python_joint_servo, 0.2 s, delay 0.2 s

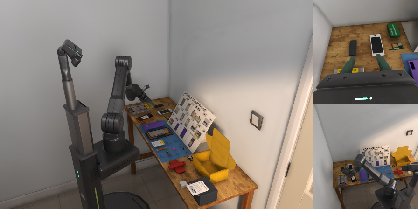R joints -40 59 88 -83 36 -50, 633 303 89, 66 -21 -72, -30 -95 0, 66. Torso joints 502. Base. Camera -641 -1240 1195, 57 66 -49, 75 -66 -1
arm.servo_j([-0.704, 1.029, 1.544, -1.444, 0.635, -0.877])
arm.gripper.move(0.066)
torso.move(0.502)
base.move(0.000, 0.000, 0.000)

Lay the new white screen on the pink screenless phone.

arm.servo_j([-0.559, 1.039, 1.567, -1.613, 0.556, -0.827])
